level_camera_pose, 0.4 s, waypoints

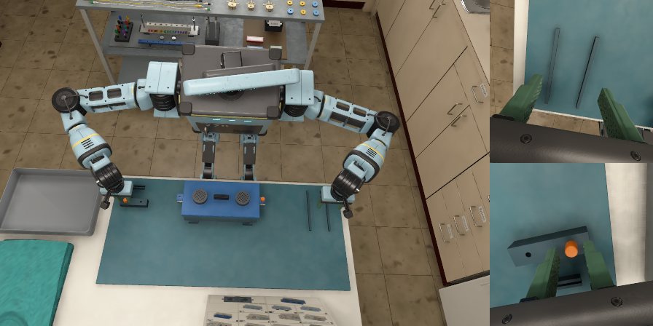R -415 1291 530, 0 100 -1, -100 0 1, 30. L 388 1192 479, -1 100 0, -100 -1 4, 68. Base. Camera 1358, 5 88 48, 100 -5 0
R396823383500600499400500501030 L597798370499600500400499504068 B500500500

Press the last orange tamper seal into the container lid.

R396826383500600499400500501030 B499500500
